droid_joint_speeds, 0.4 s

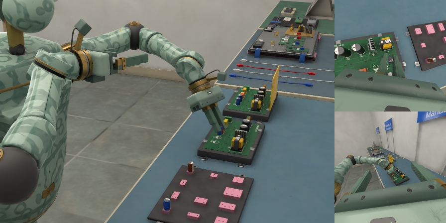R joints 105 34 -62 142 59 -59 -104, 373 60 1218, 41 91 -6, 91 -40 10, 110. L joints 123 78 -117 115 -112 53 0, 547 344 934, 55 -26 -79, -43 -90 0, 14. Torso joints 239. Base. Camera 827 -923 1541, -31 87 -40, 94 34 1

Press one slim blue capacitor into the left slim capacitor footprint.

[0.00, 0.00, 0.00, 0.00, 0.00, 0.00, 0.00, 0.00, -0.14, 0.12, 0.05, -0.50, 1.04, 0.12, -1.84, 1.00, 0.000, 0.000, 0.000, 0.000]
